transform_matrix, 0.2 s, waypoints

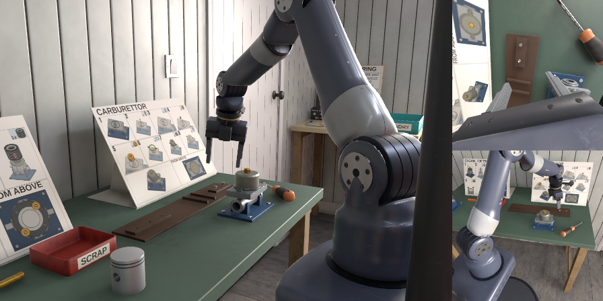R 574 -200 112, 19 -7 -98, -83 -55 -12, 75. Base. Camera -160 664 382, 63 -75 -21, -77 -64 0
matrix: 0.531 -0.826 0.190 0.574 -0.831 -0.551 -0.074 -0.200 0.166 -0.119 -0.979 0.112; gripper: 0.075
base: 0.000 0.000 0.000

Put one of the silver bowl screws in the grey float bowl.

matrix: 0.375 -0.925 0.057 0.608 -0.926 -0.377 -0.025 -0.210 0.044 -0.044 -0.998 0.082
base: 0.001 0.000 0.000
